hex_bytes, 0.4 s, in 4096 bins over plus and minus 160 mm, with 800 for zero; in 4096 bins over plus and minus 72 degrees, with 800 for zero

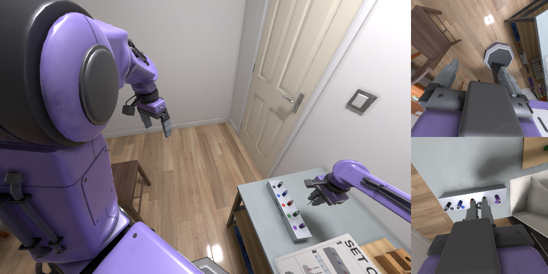R 457 585 242, 0 100 -1, 14 -1 -99, 13. L -185 336 412, 0 100 0, 86 0 -51, 94. Base. Camera 757, 0 68 73, 100 0 0

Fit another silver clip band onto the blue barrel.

6884F78CA7FF7FE820FFF800800800800800800000800800800
